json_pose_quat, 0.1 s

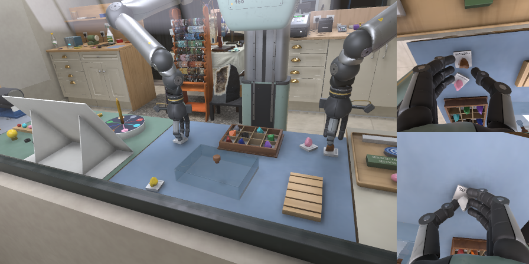R 377 -238 834, 0 -1 -100, -97 -23 1, 16, tips 0 -16 143, 23 16 145, 0 18 146, -23 16 145. L 307 305 863, 0 -1 -100, 99 -17 0, 32, tips 0 25 145, 23 -23 147, 0 -24 147, -23 -23 146. Base. Camera 1168 245 1310, -80 -40 -45, -41 91 -9
{"right": {"position": [0.377, -0.238, 0.834], "rotation": [0.005, 0.785, -0.619, 0.002], "gripper": 0.016, "thumb": [0.000, -0.016, 0.143], "index": [0.023, 0.016, 0.145], "middle": [0.000, 0.018, 0.146], "ring": [-0.023, 0.016, 0.145]}, "left": {"position": [0.307, 0.305, 0.863], "rotation": [0.004, 0.765, 0.644, -0.005], "gripper": 0.032, "thumb": [0.000, 0.025, 0.145], "index": [0.023, -0.023, 0.147], "middle": [0.000, -0.024, 0.147], "ring": [-0.023, -0.023, 0.146]}, "base": [0.000, 0.000, 0.000]}

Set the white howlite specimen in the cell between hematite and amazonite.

{"right": {"position": [0.377, -0.237, 0.844], "gripper": 0.001, "thumb": [0.000, -0.012, 0.142], "index": [0.023, 0.014, 0.145], "middle": [0.000, 0.012, 0.144], "ring": [-0.023, 0.014, 0.145]}, "left": {"middle": [0.000, -0.025, 0.147], "ring": [-0.023, -0.024, 0.147]}}
